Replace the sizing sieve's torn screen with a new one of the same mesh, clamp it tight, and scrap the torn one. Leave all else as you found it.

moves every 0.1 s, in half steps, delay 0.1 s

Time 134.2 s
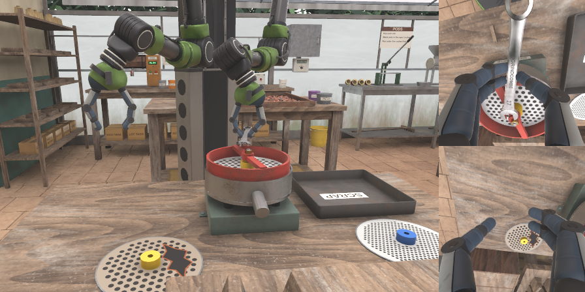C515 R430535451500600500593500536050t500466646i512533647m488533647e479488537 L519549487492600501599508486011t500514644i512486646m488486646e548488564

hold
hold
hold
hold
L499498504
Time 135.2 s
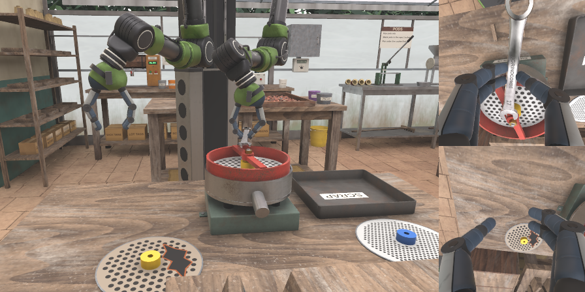C515 R430535451500600500593500536050t500466646i512533647m488533647e479488537 L518549486492600501599508490011t500514644i512486646m488486646e548488563

L489506473498482506500
L496502473
L504500476499494502500
L508498477
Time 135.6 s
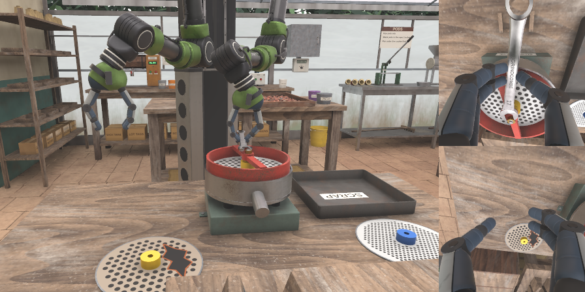C515 R430535451500600500593500536050t500466646i512533647m488533647e479488537 L516551481489599500599511500011t500514644i512486646m488486646e545486558

L509498475
L513496477497506501500
L517496482497514501500
L524498492500526500500t500483491i500514494
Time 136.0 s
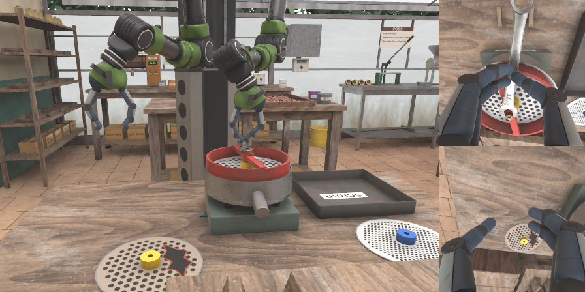C515 R430535451500600499593500536050t500466646i512533647m488533647e479488537 L517551478488599499599512499000t500502639i512497642m488497642e545485555

L530502498500534500500t500491496i500507498m500508497
L533500500500536500500t500511507i500492505m500492505
L525498502498526499500t500506504i500496503m500497503
L514498504498514499500t500509505i500493503m500493503
